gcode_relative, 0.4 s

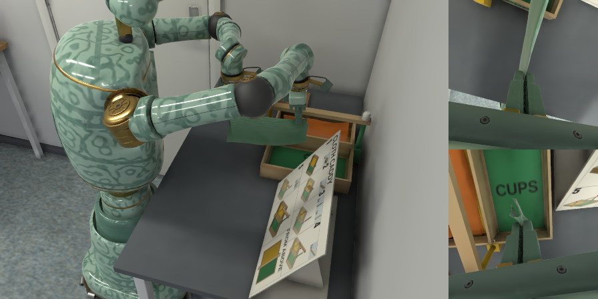R 582 -117 211, 13 -5 -99, -35 -94 0, 3. L 394 -48 210, 6 -3 -100, -35 -94 1, 3. Base. Camera 171 -1055 971, 14 74 -66, 98 -18 0

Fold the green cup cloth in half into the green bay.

T1 G91 G1 X0.0 Y0.0 Z0.0 A0.0 B0.0 C0.0 S5.6
T2 G91 G1 X0.0 Y0.0 Z0.0 A0.0 B0.0 C0.0 S4.9
M100 (base) 2.0 1.6 0.1
